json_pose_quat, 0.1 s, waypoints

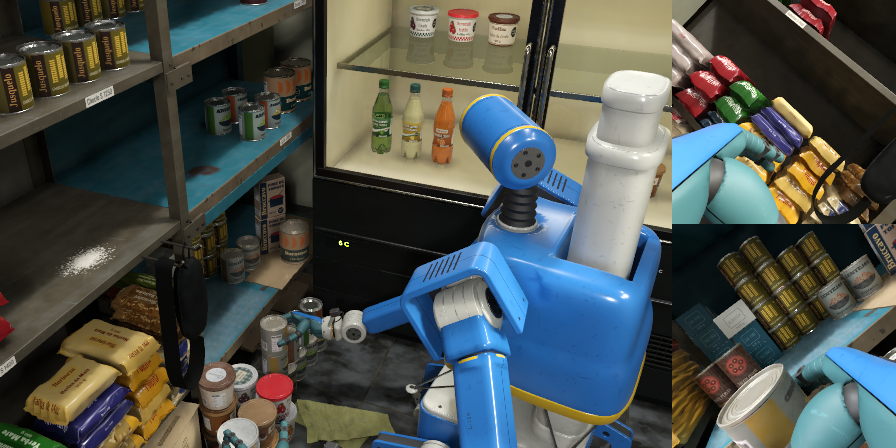R 665 -28 228, 45 87 -17, 89 -46 -1, 67, tips 15 8 125, 21 91 128, 4 90 125. L 408 402 381, 77 -64 0, -64 -77 -8, 96, tips 15 12 123, 21 -106 124, 4 -106 125. Camera -231 1204 1439, 43 -76 -49, -86 -50 1
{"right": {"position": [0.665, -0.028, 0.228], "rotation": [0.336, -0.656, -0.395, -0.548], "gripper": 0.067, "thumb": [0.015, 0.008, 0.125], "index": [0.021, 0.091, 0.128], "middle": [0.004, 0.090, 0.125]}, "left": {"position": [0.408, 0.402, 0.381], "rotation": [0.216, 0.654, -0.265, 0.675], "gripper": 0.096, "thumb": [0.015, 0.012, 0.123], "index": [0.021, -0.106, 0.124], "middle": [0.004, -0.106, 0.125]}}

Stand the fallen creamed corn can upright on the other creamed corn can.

{"right": {"position": [0.665, -0.027, 0.229], "rotation": [0.336, -0.659, -0.395, -0.544], "gripper": 0.073, "thumb": [0.015, 0.004, 0.125], "index": [0.021, 0.094, 0.128], "middle": [0.004, 0.094, 0.125]}, "left": {"position": [0.407, 0.402, 0.381]}}
